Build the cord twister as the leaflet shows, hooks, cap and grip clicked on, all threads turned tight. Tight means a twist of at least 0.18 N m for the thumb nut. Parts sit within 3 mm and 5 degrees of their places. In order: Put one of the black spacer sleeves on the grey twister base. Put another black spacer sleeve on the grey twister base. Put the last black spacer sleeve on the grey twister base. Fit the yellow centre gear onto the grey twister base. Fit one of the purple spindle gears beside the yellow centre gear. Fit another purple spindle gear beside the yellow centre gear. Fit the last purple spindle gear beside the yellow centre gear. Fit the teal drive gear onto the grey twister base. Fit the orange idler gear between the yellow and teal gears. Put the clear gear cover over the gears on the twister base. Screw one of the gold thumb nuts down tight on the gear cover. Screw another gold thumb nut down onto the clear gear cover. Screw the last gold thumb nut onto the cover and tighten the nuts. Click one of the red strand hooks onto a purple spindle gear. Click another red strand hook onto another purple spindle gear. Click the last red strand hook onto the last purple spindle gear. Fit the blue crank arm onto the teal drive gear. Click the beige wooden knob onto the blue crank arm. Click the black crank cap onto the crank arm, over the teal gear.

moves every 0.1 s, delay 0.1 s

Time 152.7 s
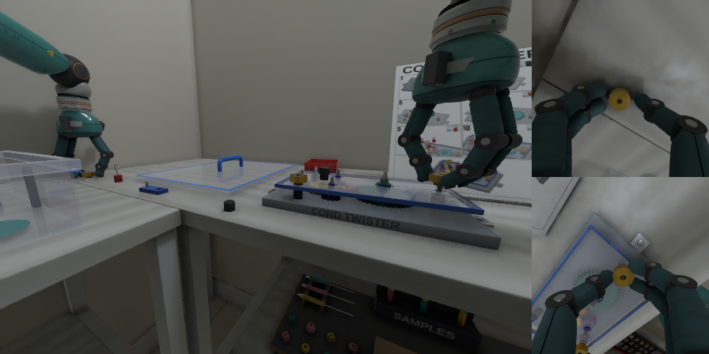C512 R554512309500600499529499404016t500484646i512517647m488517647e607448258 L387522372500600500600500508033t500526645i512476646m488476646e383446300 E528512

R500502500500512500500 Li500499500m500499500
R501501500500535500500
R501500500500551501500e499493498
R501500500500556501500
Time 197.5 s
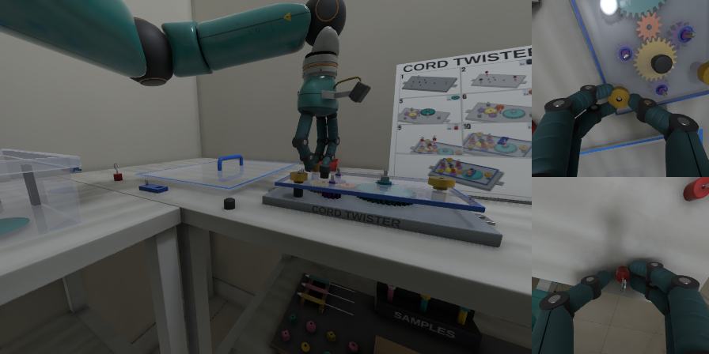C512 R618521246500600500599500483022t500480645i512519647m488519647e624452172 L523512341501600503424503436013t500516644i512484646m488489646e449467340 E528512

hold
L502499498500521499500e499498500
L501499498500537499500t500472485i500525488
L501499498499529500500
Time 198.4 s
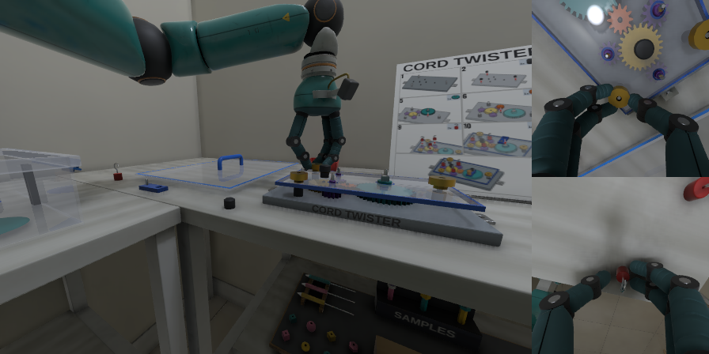C512 R618520246500600500599500483022t500480645i512519647m488519647e624452172 L523512342502600502406502467013t500517644i512484646m488490645e448467340 E528512

L502500498500497500500t500501500i500499500m500499500
L501500498500491500500t500502500i500497500m500497500
L501500498500474500500t500502500i500496500m500496500
L501500498500456500500t500504500i500495500m500491500
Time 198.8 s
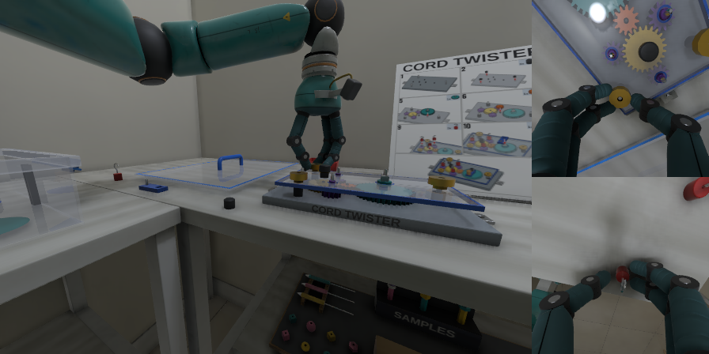C512 R618520246500600500599500483022t500480645i512519647m488519647e624452172 L523512342502600502410503457019t500520645i512482647m488487646e449467340 E528512

L501501499500447500500t500505500m500490500
L500501500500449500500t500503500i500498500m500491500
L500500500500468500500t500500501m500496500
L500500500500488500500t500499500
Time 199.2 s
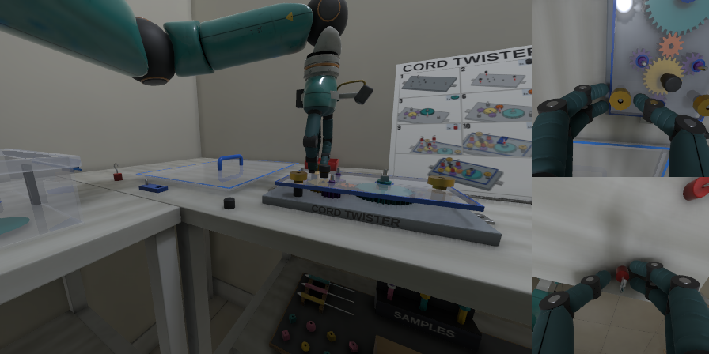C512 R618520246500600500599500483022t500480645i512519647m488519647e624452172 L524512341500600503462503408030t500524645i512478647m488477646e450467340 E528512

L500500500t500499500m500501500
L500500500
Lt500496500i500504500m500503501
L500500500500501500500t500495500i500505500m500504501
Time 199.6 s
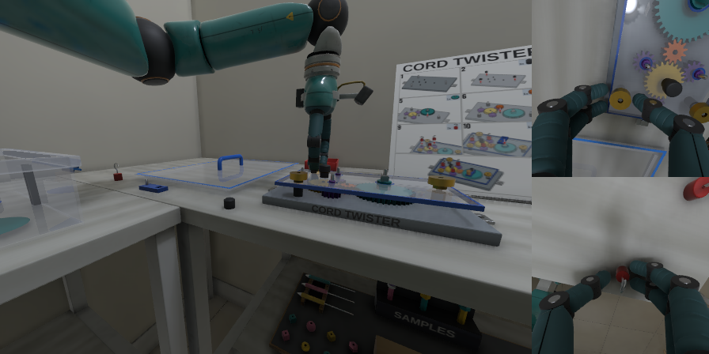C512 R618520246500600500599500483022t500480645i512519647m488519647e624452172 L524512341500600503464503407029t500523645i512478647m488477646e450467340 E528512

Li500505500
L500500499t500498500i500505500m500505500
L500500499500501500500t500501500i500505500m500506500e500497500
Lt500501500i500505500m500506500e500497500
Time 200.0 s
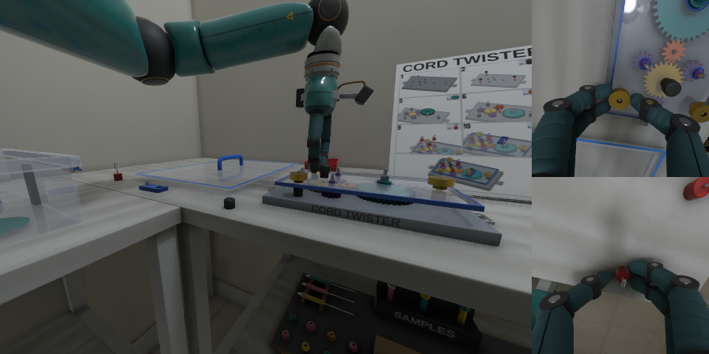C512 R618520246500600500599500483022t500480645i512519647m488519647e624452172 L524512341500600503463503407019t500520646i512484647m488482647e450466340 E528512

Lt500499500i500501500m500501500
Lt500486495i500509496m500509496
L500500500500502500500t500475489i500517492m500518492
L500500500500514500500t500470483i500523488m500524488
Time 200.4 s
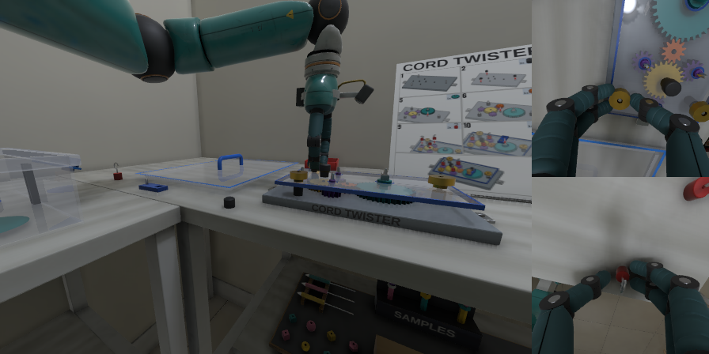C512 R618520246500600500599500483022t500480645i512519647m488519647e624452172 L524511341500600503462503407016t500518645i512486646m488484647e450466340 E528512

L499499500500527500500t500474486i500520490m500521490
L499499500500534500500t500472484i500523489m500522489
L500499500500533500500t500472485
L500499500500521500500
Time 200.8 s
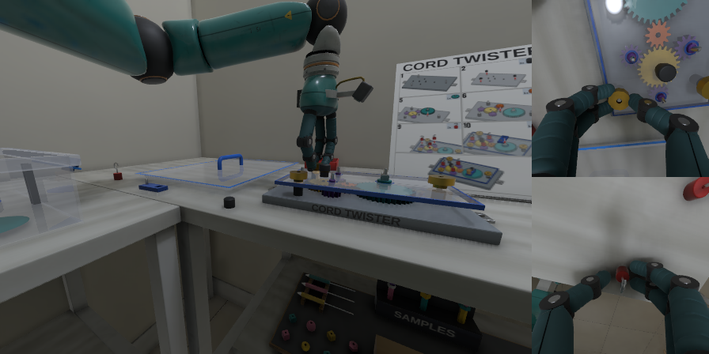C512 R618520246500600500599500483022t500480645i512519647m488519647e624452172 L523512341501600503427503432015t500517645i512485646m488485646e449466340 E528512

L500499501500509500500
L501499499i500525488m500520491
hold
L501499498500502500500
